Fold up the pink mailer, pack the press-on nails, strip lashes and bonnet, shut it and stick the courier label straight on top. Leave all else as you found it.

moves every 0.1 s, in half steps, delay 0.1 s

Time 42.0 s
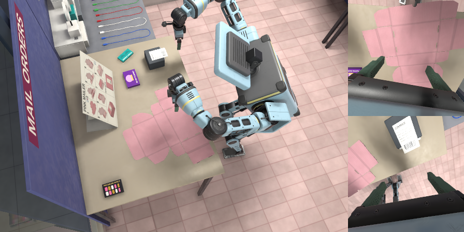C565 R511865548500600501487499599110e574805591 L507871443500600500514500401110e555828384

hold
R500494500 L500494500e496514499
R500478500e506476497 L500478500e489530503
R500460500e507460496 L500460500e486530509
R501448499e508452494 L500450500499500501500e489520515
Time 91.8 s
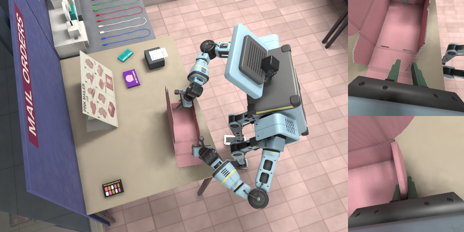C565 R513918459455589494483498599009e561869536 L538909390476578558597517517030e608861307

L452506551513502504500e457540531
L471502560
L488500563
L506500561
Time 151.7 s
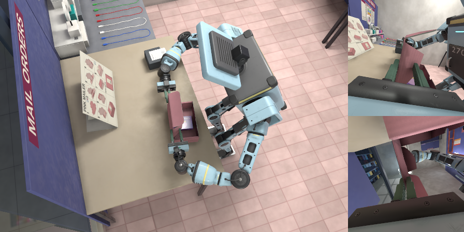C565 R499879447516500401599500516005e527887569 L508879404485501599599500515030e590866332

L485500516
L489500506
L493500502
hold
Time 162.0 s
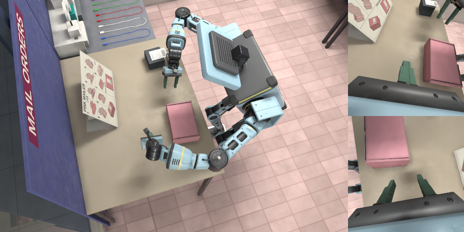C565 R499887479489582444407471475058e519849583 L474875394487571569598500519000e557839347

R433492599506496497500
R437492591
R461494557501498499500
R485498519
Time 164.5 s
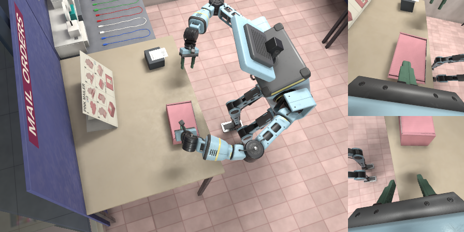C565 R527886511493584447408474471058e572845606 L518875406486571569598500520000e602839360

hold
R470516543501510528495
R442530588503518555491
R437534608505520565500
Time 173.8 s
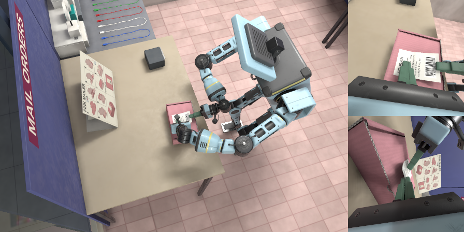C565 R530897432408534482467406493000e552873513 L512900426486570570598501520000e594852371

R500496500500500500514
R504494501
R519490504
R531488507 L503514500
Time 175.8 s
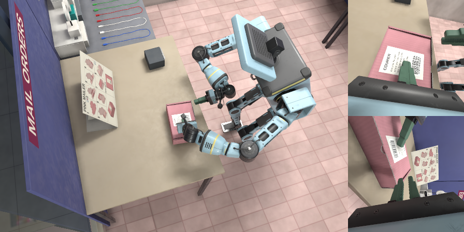C565 R538892454408534482467406493014e548874529 L521900427486570570598500520000e600851363

R499500499 L534490507
L561494513
L550510508
L520520502
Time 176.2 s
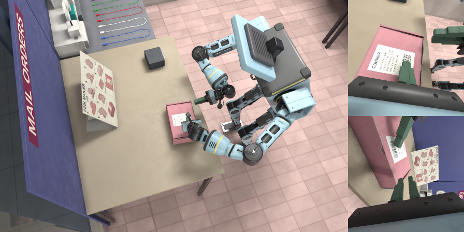C565 R538892454408534482467406493014e548874529 L529899429486571569598500520000e604850359

L501520501
hold
L499516501
hold
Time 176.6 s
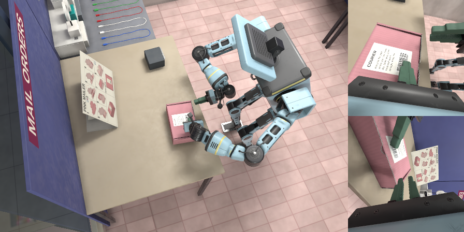C565 R538892454408534482467406493014e548874529 L530901429485570570598501520000e606851357

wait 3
R496500499
R496502499
hold
hold
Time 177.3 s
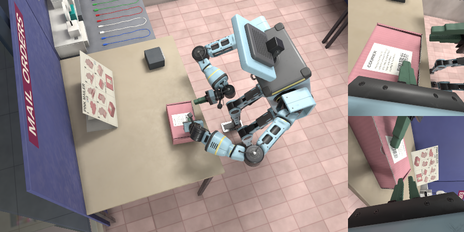C565 R538892454408534482467406493014e548874529 L530901429485570570598501520000e606851357

hold
R499500499500500500515 L503472494497500497513
R499500499500500500531 L504430484497500497537
L503402465e516448480
R501500501500500500540 L511410439500500500540e527452474
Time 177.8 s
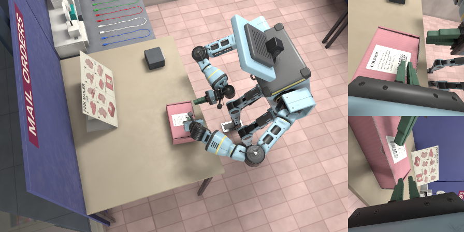C565 R538893453408534482467406493014e548874529 L530894428486571569598500520013e607848356

R500500500500500500540 L517422409500502500532
R500500500500500500540 L519436395
R500502500500500500533 L515464429
L506488476
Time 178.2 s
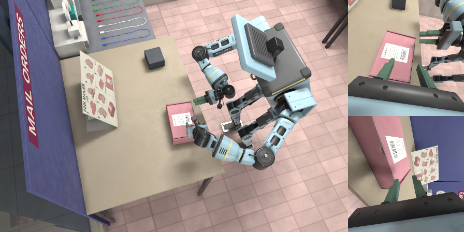C565 R538892454408534482467406493041e548873529 L534877410486571569598500519060e615840350

hold
hold
L500500500
hold
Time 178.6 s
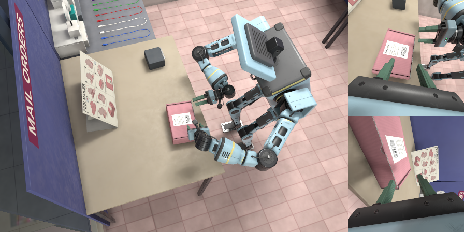C565 R538893454408534482467406494060e548874529 L534875407487571569598500519060e616839349

hold
hold
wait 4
R495480531e504520537
R489460564e508530570
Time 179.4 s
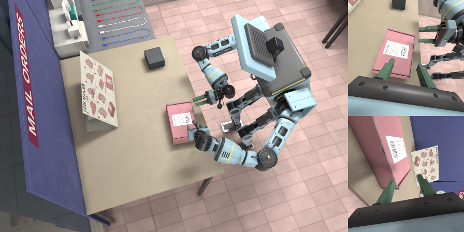C565 R538893454408534482467406494060e548874529 L535875407487571569598500519060e616839349

R486454580e507522583
R484454578500500500500e501500578
R484454576
R485456568
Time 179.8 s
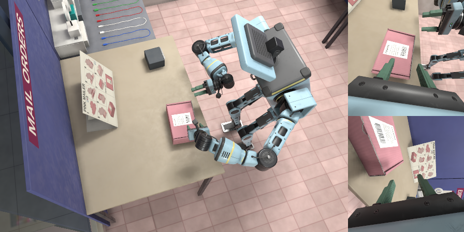C565 R535883469408534482466406494060e549877545 L535875407487571569598500519060e616839349

R492474544
hold
R500500500
hold
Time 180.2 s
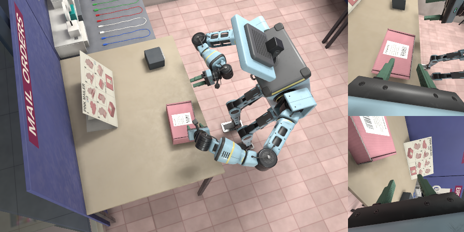C565 R533877478408534482466406494060e549874555 L535875407487571569598500519060e616839349

hold
hold
hold
hold
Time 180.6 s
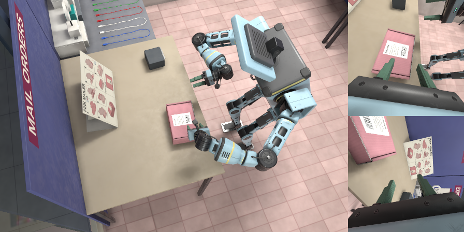C565 R533877478408534482466406494060e549874555 L535875407487571569598500519060e616839349

hold
hold
hold
hold
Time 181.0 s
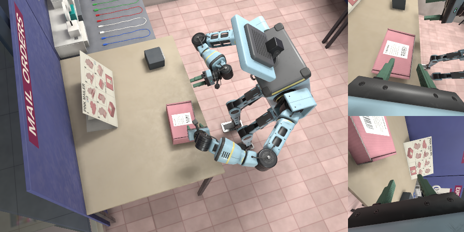C565 R533877478408534482466406494060e549874555 L535875407487571569598500519060e616839349

done
